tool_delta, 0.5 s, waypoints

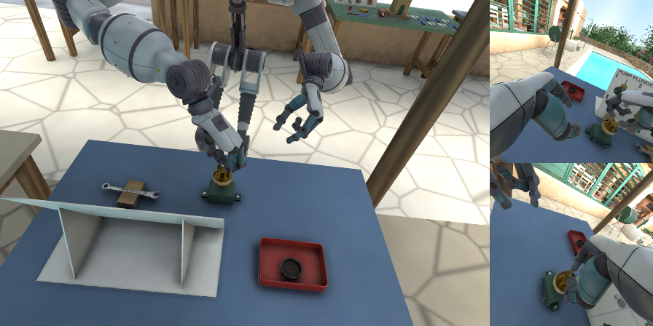R -1 575 577, -2 100 -1, 76 1 -65, 7, tips 24 39 134, 26 78 135, 8 55 92. L 176 520 682, -65 64 -40, -52 1 85, 26, tips 22 -26 153, 22 -90 155, 9 -54 92. Camera 716, 7 69 72, 99 -10 0

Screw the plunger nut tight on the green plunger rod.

R499501500498501426499t500500500i500500500m500500500 L501500500500501500501t500500500i500500500m500500499
